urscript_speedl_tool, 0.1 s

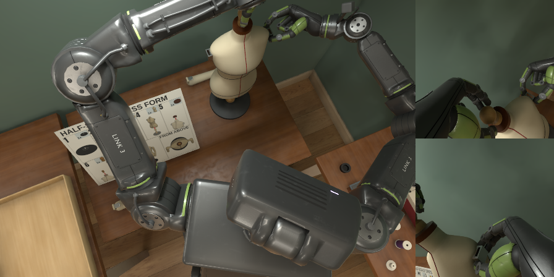R 167 699 493, -87 35 -35, -38 -1 93, 19, tips 15 28 124, 23 62 125, 7 62 125, -10 43 56, -22 42 51. L 77 568 456, 0 100 0, -3 0 -100, 34, tips 14 -22 125, 24 -71 126, 6 -71 125, -10 -40 63, -21 -40 57. Base. Camera 1109, -1 97 26, 100 1 0

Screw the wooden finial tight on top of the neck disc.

speedl(in_tool([0.000, 0.000, 0.000, 0.00, 0.00, 0.00]), a=5) # right
rq_move(243) # right
set_thumb([0.000, 0.000, 0.000]) # right
set_index([0.000, 0.000, 0.000]) # right
set_middle([0.000, 0.000, 0.000]) # right
set_ring([0.000, 0.000, 0.000]) # right
set_little([0.000, 0.000, 0.000]) # right
speedl(in_tool([0.000, 0.000, 0.000, 0.04, -0.03, -2.13]), a=5) # left
rq_move(197) # left
set_thumb([0.000, 0.000, 0.000]) # left
set_index([0.000, 0.011, -0.005]) # left
set_middle([0.000, 0.000, 0.000]) # left
set_ring([0.000, 0.000, 0.000]) # left
set_little([0.000, 0.000, 0.000]) # left
set_base([0.000, 0.000, 0.00])
